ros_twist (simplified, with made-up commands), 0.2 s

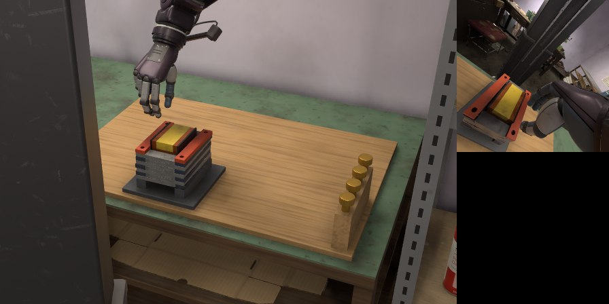R 390 -162 154, 0 0 -100, -85 53 0, 29, tips 13 19 104, 20 60 105, 5 60 105, -8 34 55, -18 33 50. Base. Camera -699 -228 700, 86 -5 -51, -5 -100 1

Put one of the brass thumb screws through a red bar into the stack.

twist: {linear: {x: -0.001, y: -0.002, z: 0.000}, angular: {x: 0.00, y: 0.00, z: 0.00}}
gripper: {position: 0.028}
thumb: {thumb_x: 0.000, thumb_y: 0.000, thumb_z: 0.000}
index: {index_x: 0.000, index_y: 0.000, index_z: 0.000}
middle: {middle_x: 0.000, middle_y: 0.000, middle_z: 0.000}
ring: {ring_x: 0.000, ring_y: 0.000, ring_z: 0.000}
little: {little_x: 0.000, little_y: 0.000, little_z: 0.000}
cmd_vel: {linear: {x: 0.000, y: -0.005}, angular: {z: -0.51}}
